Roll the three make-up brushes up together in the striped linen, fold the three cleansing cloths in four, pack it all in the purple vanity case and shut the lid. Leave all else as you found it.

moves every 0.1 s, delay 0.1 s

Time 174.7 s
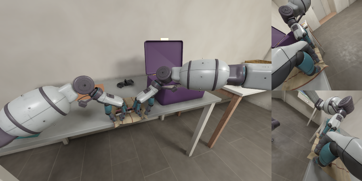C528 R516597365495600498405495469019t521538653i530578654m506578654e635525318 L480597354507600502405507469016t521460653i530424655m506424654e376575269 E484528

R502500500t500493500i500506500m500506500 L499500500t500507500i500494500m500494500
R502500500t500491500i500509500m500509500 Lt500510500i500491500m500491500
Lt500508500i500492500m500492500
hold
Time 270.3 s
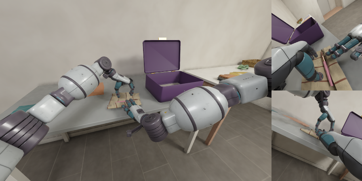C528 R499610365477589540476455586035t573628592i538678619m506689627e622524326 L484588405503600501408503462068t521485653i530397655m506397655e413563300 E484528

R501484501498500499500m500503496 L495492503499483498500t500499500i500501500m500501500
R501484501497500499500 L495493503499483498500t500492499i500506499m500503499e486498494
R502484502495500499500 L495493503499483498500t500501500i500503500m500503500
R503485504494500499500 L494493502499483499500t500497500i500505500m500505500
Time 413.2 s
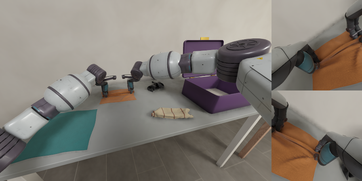C528 R495597431499600503471497596000t523552649i530570653m506571652e592515337 L445597416500600503529503404000t522448651i529429654m507432652e399571291 E484528

hold
R500506502500500500500t501515495i500488496m501497500
hold
Ri499487496m500498500
R500507501t501516494i499486495m500497499
hold
R500507501500500499500i499485495
Rt501517493
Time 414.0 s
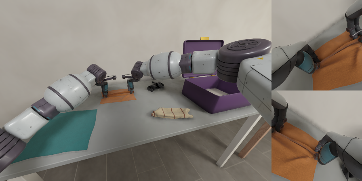C528 R495597432499600503471496596000t523552650i530570654m506567652e593515337 L445597416500600503529503404000t522448651i529429654m507432652e399571291 E484528

Rm500497499
Ri500485494
hold
R501503501t501518493 L499501501
R501498501e503505500 L499496501e500498500
R500490501t501518493e505508500 L500488501500500501500e500493502
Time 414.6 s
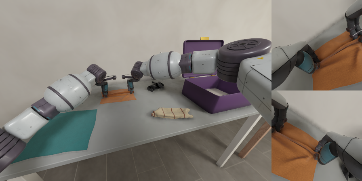C528 R495597431499600504471496596000t523552651i530569654m506566652e593515337 L445597416500600503529503404000t522448651i529428654m507432652e399571291 E484528

R500483501t501518493e503503500 L501481501
R500478500i499484494m500498499e501496500 L501477500
R500477500t501518493 L500479499
R500480500499500500500m500497499 L499480499
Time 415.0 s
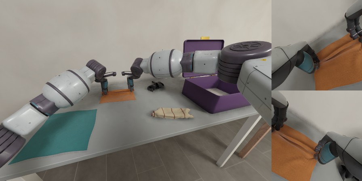C528 R495591431499600503471497596000t523552651i530570654m506566652e594516336 L445590416499600503529503404000t522448651i529428654m507432652e399567292 E484528

R500481501 L500480500
R500480500t502519492i500483493 L500480501
R501479500 L500480500
R501479500 L500479500
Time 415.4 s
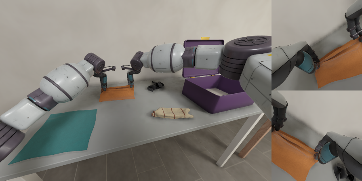C528 R495582431499600502471497596000t523553651i529570654m506566652e594512335 L445582416499600503529503404000t522448651i529428654m507432652e400563293 E484528

R501479500 L500479500
R500481501 L499482500
R500484501 L499484500e500489502
R500488500 L500487500e499490501
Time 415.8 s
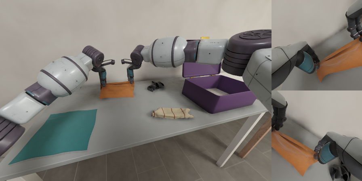C528 R495573432499600502471497596000t523553651i530570654m506565652e595508335 L445573416499600503529503404000t522448651i529428654m507432652e400559294 E484528

R501491500 L500490500
R501495500
L499498500
hold
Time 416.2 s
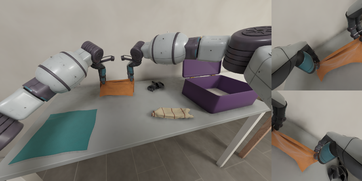C528 R495569432499600502471497596000t523553651i530570654m506565652e594506334 L445569416499600503529503404000t522448651i529428654m507432652e400556295 E484528

hold
hold
hold
hold
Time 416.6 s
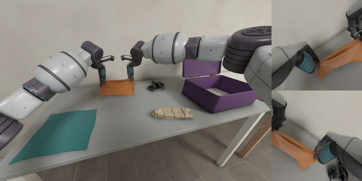C528 R495569432499600502471498596000t523553651i530570654m506565652e594506334 L445569416499600503529503404000t522448651i529428654m507432652e400556295 E484528

hold
hold
hold
hold
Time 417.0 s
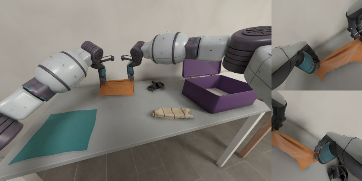C528 R495569432499600502471498596000t523553651i530570654m506565652e594506334 L444569416499600503529503404000t522448651i529428654m507432652e400556295 E484528

hold
hold
R501501496501500500500 L501501496
R502501491502500500500 L503501491501500500500
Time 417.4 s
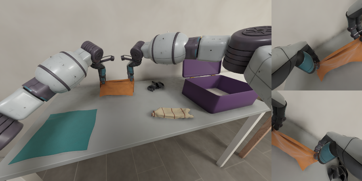C528 R495569432499600502471498596000t523553651i530570654m506565652e594506334 L444569416499600503529503404000t522448651i529428654m507432652e400556295 E484528

R504501486503500501500 L504502485503500501500
R505501482503500501500 L505502482503500501500
R506503481503500501500e519502494 L505504481502501501500
R506504482503500501500 L505504482503501500500i500515494
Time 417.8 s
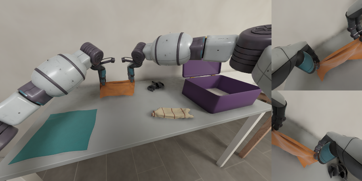C528 R497570426498600506471494596000t523553651i530570654m506565652e600505332 L446569411498600506529507405000t522448651i529428654m507432652e396559292 E484528

R506506483503500501500 L505506483503500500500
R505505483503500501500 L505507483503500501500
R505505482504500501500 L505506483504500501500e488507490
R505507482505500501500 L505507482504500501500
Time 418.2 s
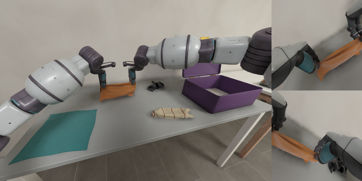C528 R499572419497599511472488595000t523553651i530570654m506565652e608506329 L448571404497599511528512405000t522448651i530428654m507432652e392564287 E484528

R505508483505500501500 L505508482504500501500
R505509484504500502500 L504509483505500502500
R504508485504500502500 L504509485504500501500
R504508487504500501500 L504508487503500501500
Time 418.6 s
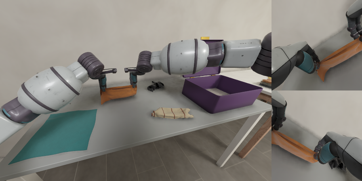C528 R501575412495598519472481594000t523553651i530570654m506565652e615508327 L450574396494598519528519406000t522448651i530428654m507432652e387568282 E484528

R503507490503500500500 L503506491503500501500
R503506493502500500500 L502505493
L501503496
L500501499500500500500
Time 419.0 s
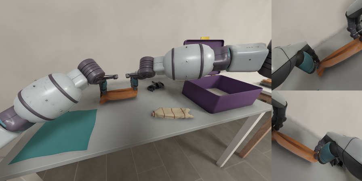C528 R502577408494597524472476593000t523553651i530570654m506565652e618509325 L452577392493597523528524407000t522448651i530428654m507432652e385571279 E484528

hold
hold
hold
hold
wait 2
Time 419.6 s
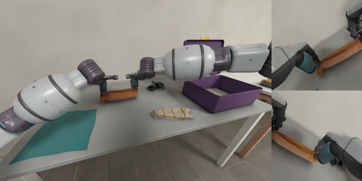C528 R503578408494597524472476593000t523553651i530570654m506565652e619510325 L452577392493597523528524407000t522448651i530428654m507432652e385572279 E484528

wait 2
R502502496501500501500 L502501497501500501500
R504503493502500501500 L504503493503500501500
R506505490504500501500 L506505489504500501500
R507506488505500501500 L506506487505500501500e494505492
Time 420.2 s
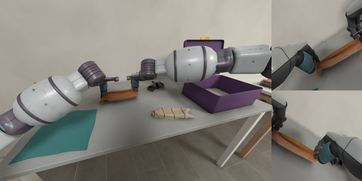C528 R503578406493596526472473592000t523553651i530570654m506565652e620510324 L453578390492596526527527408000t522448651i530428654m507432652e384572278 E484528

R508507486505500502500e517512493 L507507486505500501500
R508506486505500502500e517513493 L508507486505500502500
R509507486505500502500 L508507487505500502500
R508507487505500501500 L508506487505500502500
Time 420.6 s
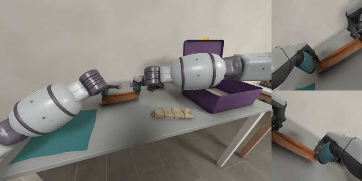C528 R507581400490594533473466590000t523553651i530570654m506565652e626515322 L456581385490594533527534410000t522448651i530428654m507432652e382576275 E484528

R508508486505500501500 L508508486505500501500
R508507487505500502500 L507507486505500501500
R508506488504500502500 L507506488504500501500
R507506489503500501500 L507505490504500501500
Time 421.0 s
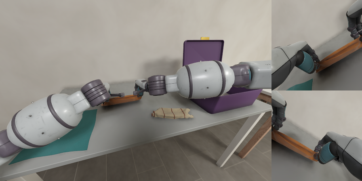C528 R510584395488591540474458587000t523553651i530570654m506565652e632519319 L459584379488591540526541413000t522448651i530428654m507432652e381580272 E484528

R505504492503500500500 L505504492503500501500
R503503494502500500500 L503504494502500501500
hold
R501501499 L500501499
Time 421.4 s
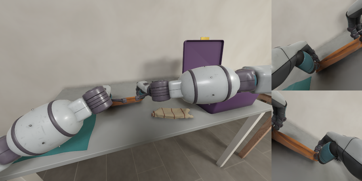C528 R512585392487589543474455586000t523553651i530570654m506565652e635522317 L461585377487589544525546415000t522448651i530428654m507432652e381583271 E484528

hold
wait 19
Le499497501
Le495488502
L500500500e492478503
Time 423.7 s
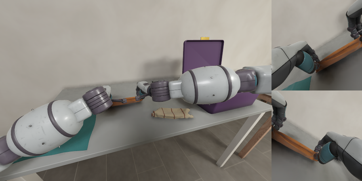C528 R512585392487589543474455586000t523553651i530570654m506565652e635522317 L461585376487589543525545415000t522448651i530428654m507432652e381582271 E484528

Le490471503
Le491469503
Le492468503
Le492468502
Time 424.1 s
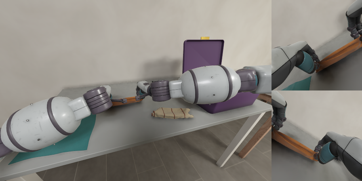C528 R512585392487589543474455586000t523553651i530570654m506565652e635522317 L461585376487589544525546415000t522448651i530428654m507432652e377571272 E484528

L500500499e493469502
Le495470502
Le497472502
hold
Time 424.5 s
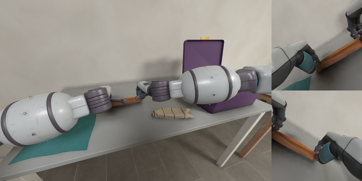C528 R512585392487589543474455586000t523553651i530570654m506565652e635522317 L461585376487589544525546415000t522448651i530428654m507432652e374558272 E484528

hold
hold
hold
hold
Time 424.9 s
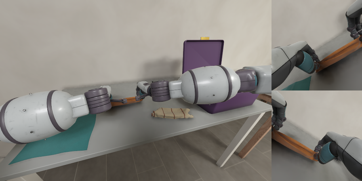C528 R512586392487589543474455586000t523553651i530570654m506565652e635522317 L461585376487589544525545415000t522448651i530428654m507432652e374555273 E484528

R501502498501500501500 L500502498501500500500
R502504495502500501500 L501504495502500501500
R503507492503500501500 L502507492502500501500
R503508490504500501500 L503508490503500501500
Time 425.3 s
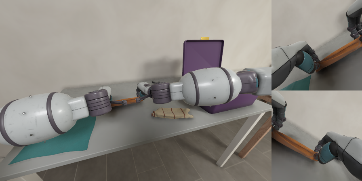C528 R512586391486588545475453585000t523553651i530570654m506565652e636523317 L462586375486588545525547415000t522448651i530428654m507432652e373556272 E484528

R503509489504500501500 L503509489503499501500e498505498
R503509490503500501500 L502509489503499501500
R503509490503500501500 L503508490504500501500
R503508490504500501500 L503509490503500501500
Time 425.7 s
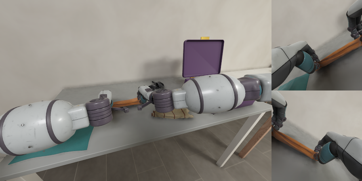C528 R514590386485586549475449582000t523553651i530570654m506565652e638526316 L463590371485586549525551418000t522448651i530428654m507432652e373558271 E484528

R503508490503500501500 L503508491503500501500
R503507491503500501500 L502507492503500501500
R502505494 L502506494
R501504496501500500500 L501504495501500501500
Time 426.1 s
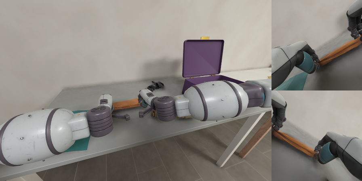C528 R515593382484583553476444580000t523553651i530570654m506565652e640530314 L464593367484583553524555420000t522447651i530428654m507432652e372561270 E484528

R501503498 L501503497
hold
L500500500
R500500500
hold
Rt500511495i499489495m500501500 L499499501t501489495i500511496m500501499e500496501
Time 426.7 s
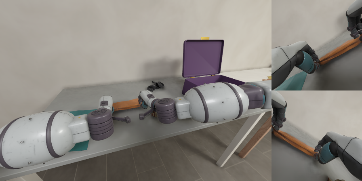C528 R515594382484583554476444579000t523553651i530570654m506565652e640531314 L464594366483583553524556421000t522447651i530428654m507432652e373563270 E484528

R500499502t499501500i499496499m500503502 L499499502t500501500i500504499m499498501
R500498503t498489502i500505500m500509503 L499498502t499512502i500496500m499492502
R499498503t499491502i500502500m500506502 L499498502t499510503i500498501m499494503
R499498502t499488502i500507501m500507501 L499498503t499513502i500493501m500493501
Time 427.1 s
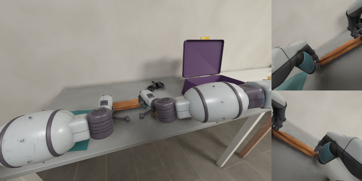C528 R515593382484583554476444579000t522550652i530570654m506569654e640530314 L464593367483583553524556421001t522451651i530429654m506429653e372561270 E484528

R499498502t500496501i500502501m500502500 L500498503t499505501i500498501m500498501
R499498502t500496500i500504500m500504500 L500498503t500505500i500496500m500496500
R499499502t500494500i500506500m500506500 Lt500506500i500494500m500494500
Rt500491500i500509500m500509500 L499499501t500508500i500492500m500492500
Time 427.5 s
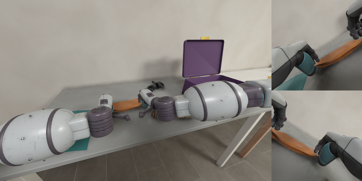C528 R515592383484583554476444579014t521540653i530575655m506575654e640530315 L464592368483583553524556421018t521462654i530423655m506423655e373561270 E484528

R500500500t500499500i500501500m500501500 L500499500t500499500i500501500m500501500
R502499496t500499500i500500499m500501500 L501500496t500500499i499500500m500499500
R503499491t500497500i500502500m500503500 L503500490t500503500i500497500m500497500
R504499486t500492500i500508500m500508500 L504499485t500507500i500492500m500492500e499499499
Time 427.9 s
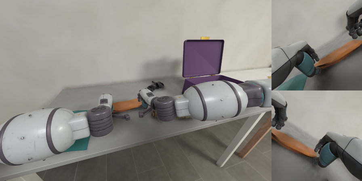C528 R515592383484583554476444579024t521536653i530580655m506580654e640530314 L464592368483583553524556421025t521465653i530420655m506419655e373561270 E484528

R505498483t500499500i500501500m500501500 L505498483t500501500i500499500m500499500e499498499
R505496482497500499500t500499500i500502500m500501500 L505496483497500499500t500502500i500499500m500499500e500496500
R505492483494500498500t500497500i500504500m500503500 L505492483494500498500t500504500i500496500m500497500e500494501
R504487486492500497500t500492500i500509500m500508500 L504487485492500497500t500508500i500491500m500492500e500490502
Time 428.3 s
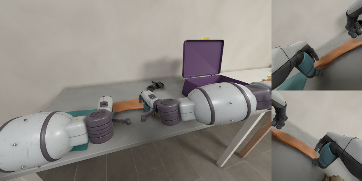C528 R517591376484584552476445580032t521532653i530584654m506584654e643530312 L466591361484584552524555420034t521469653i530415655m506415655e372561270 E484528

R503485489491500497500t500489500i500510500m500511500 L503485488490500497500t500510500i500490500m500490500
R501483494489500497500i500507500 L502483495489500497500
R500483499488500497500m500504500 L501483500488500497500
R499482503488500496500e497482500 L499482503488500497500
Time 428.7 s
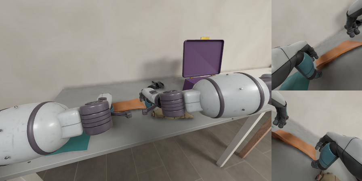C528 R518586371488590541474457586053t521521653i530595655m506595654e645524310 L467586356488590541526543413054t521479653i530405655m505405655e372556271 E484528

R499481504487500496500e493484502 L498482504487500496500
R498480505487500496500e493479502 L498480505487500496500
R498479506488500496500e491479503 L498480506488500496500
R498481507489500497500 L498480507489500497500
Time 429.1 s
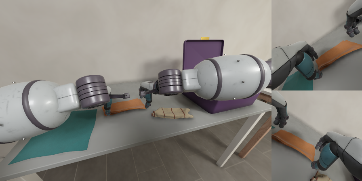C528 R518578372493597524472475593056t521520653i530596655m506596654e642516310 L467578356493597523528524407056t521480653i530404655m505404655e373550273 E484528

R497483508490500497500 L498482508490500497500
R498486508492500498500 L499487507492500498500
R498489506494500498500 L498490506495500499500
R499494503 L498494504
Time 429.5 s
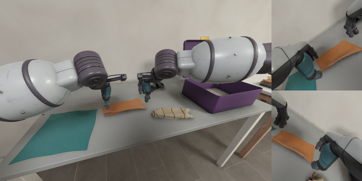C528 R517571374497599510471490595056t521520653i530596655m506596654e638509311 L467571359497600509529509405056t521480653i530404655m505404655e375545276 E484528

Le500495500
L500500500500500499500
hold
hold
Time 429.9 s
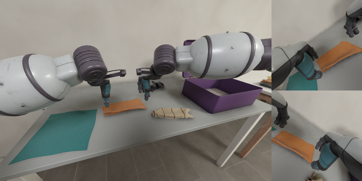C528 R517570375498600507471493595056t521520653i530596655m506596654e637508312 L466570360498600507529507404056t521480653i530404655m505404655e375544276 E484528

R498500501500496500500t500499500i500501500m500501500 L494499500
R496500502500492500500t500496500i500504500m500504500 L488498499
R493500503500488500500t500492500i500508500m500508500 L482496498499500500500
R491500503499484500500t500490500i500510500m500510500 L479496498
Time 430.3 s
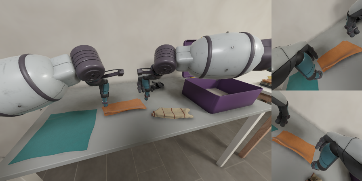C528 R516570375498600507466493594058t521519653i530597655m506597655e637508312 L464569359498600507529507404056t521480653i530404655m505404655e374544274 E484528

R490500503499483500500t500491500i500508500m500508500 L476496499
R490500504500483500500i500505500e499506502 L476497498499501500500e484497482
R489500504500483500500e498507504 L476497498
R489500504499483500500 L476496498
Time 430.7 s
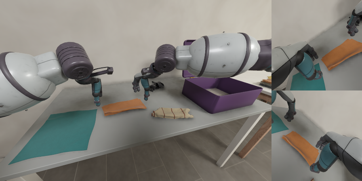C528 R512570376497600506444494583079t521508654i530607655m506608654e637509312 L454568358499600506528506404056t521480653i530404655m505404655e368543268 E484528

R489501503499482500500 L476497498
R489501504499482500500 L475498498499500500500
R489501504499483500500 L475498498
R488501504499483500500 L476498498
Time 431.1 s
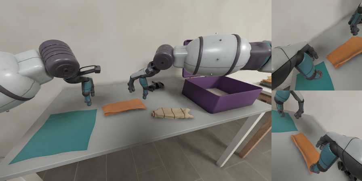C528 R507570378497600504425495566080t521508654i530608655m506608654e635511315 L444566357499600505528505404056t521480653i530404655m505404655e363543261 E484528

R488502504500483500500 L476499498499501500500
R489502504500483499500 L476499498e489499483
R487503505500483499500 L476499498e489497482
R486503505500483499500 L476499498
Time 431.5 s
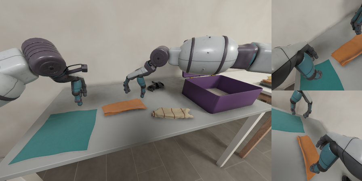C528 R502571379497600502411496545080t521508654i530608655m506608654e630512318 L434566356499600504527504404056t521480653i530404655m505404655e358543254 E484528

R484504505500483499500 L476500498499501500500
R483506506499483499500e479515517 L476501498
R483507506499483499500e477514517 L476501498499501500500
R484510506500483499500e477512516 L475502498
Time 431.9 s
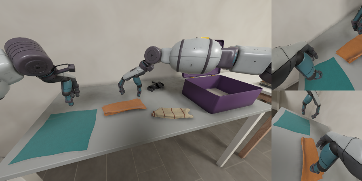C528 R496572381498600501402498521080t521508654i530608655m506608654e622517325 L424566355499600503526503403056t521480653i530404655m505404655e355543247 E484528

R484510505501483500500 L476501497499501499500
R486513504500483499500 L476502497
R489513504500483499500 L476502498e493498483
R492516503500483499500 L476503498499501500500
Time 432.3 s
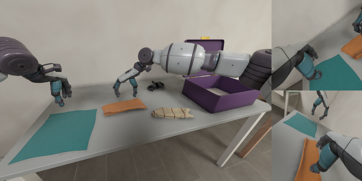C528 R489576383498600500400498495080t521508654i530608655m506608654e613521331 L413566354500600501525502403056t521480653i530404655m505404655e351544240 E484528

R495519502500484499500 L478502498
R498522501500486499500 L481504498
R499522500500490499500 L486503499
R500521500500493499500 L489501498
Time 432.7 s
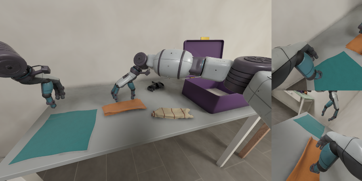C528 R487584384499600500404499472080t521508654i530608655m506608654e605527335 L404568353500600500524501403056t521480653i530404655m505404655e349544234 E484528

R500512500 L495500499
R500504500500499500500
R500500500 L500500500499501500500
hold
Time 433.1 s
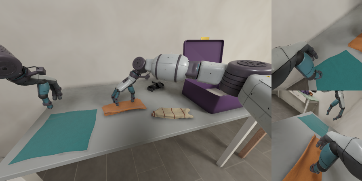C528 R487590384500600500406500466080t521508654i530608655m506608654e603530336 L401568353500600501524501403056t521480653i530404655m505404655e348545232 E484528

L500500500500500500500
hold
hold
hold
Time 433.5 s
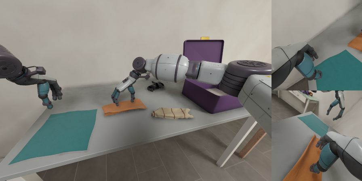C528 R487590384500600500406500466080t521508654i530608655m506608654e603530336 L401568353500600500523500403056t521480653i530404655m505404655e348545232 E484528

R500501500
R500502500
R500504500
R500504500
R500503500
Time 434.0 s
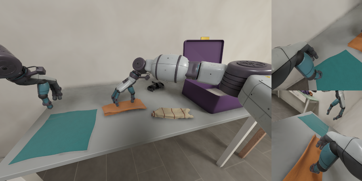C528 R487591384500600500406500466080t521508654i530608655m506608654e603531336 L401568353500600500523500403056t521480653i530404655m505404655e348545232 E484528

R500503500
R500503500e501506500
R500503500e501506500
R501503500
